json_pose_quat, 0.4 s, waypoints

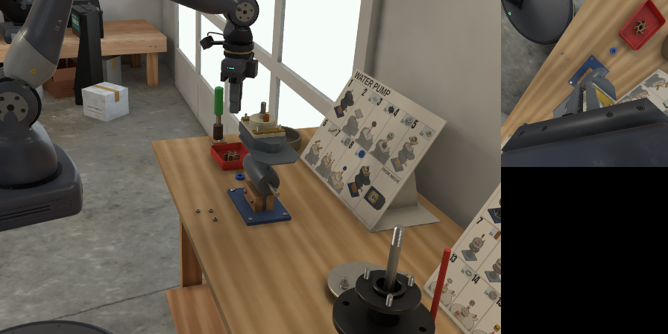R 523 -117 248, -2 0 -100, 70 72 -1, 9. Base. Camera -101 -1210 700, 47 77 -43, 86 -51 4
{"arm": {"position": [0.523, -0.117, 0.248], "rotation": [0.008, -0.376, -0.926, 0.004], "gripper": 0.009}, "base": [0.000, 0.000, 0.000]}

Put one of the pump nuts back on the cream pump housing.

{"arm": {"position": [0.549, -0.124, 0.249], "rotation": [0.008, -0.221, -0.975, -0.001], "gripper": 0.000}}
